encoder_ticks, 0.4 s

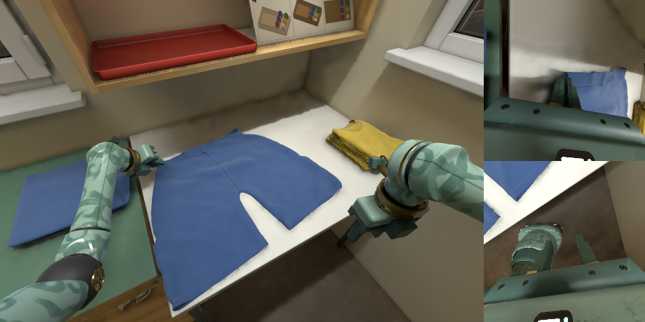R joints 51 59 -48 133 118 -131 99, 368 -262 892, 1 -1 -100, 20 -98 1, 44. L joints 41 9 8 68 51 -78 34, 676 292 786, 61 -28 -74, 26 -81 52, 4. Torso joints 285. Base. Head 0 46. Camera 168 0 1321, 70 0 -72, 0 -100 0
2627,2721,1501,3561,3395,560,3172,44,2518,2148,2141,2820,2625,1158,2437,4,285,0,0,2048,2048,2570

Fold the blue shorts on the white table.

2628,2721,1500,3561,3395,559,3174,44,2500,2148,2150,2848,2603,1160,2472,6,285,-10,26,2013,2048,2570
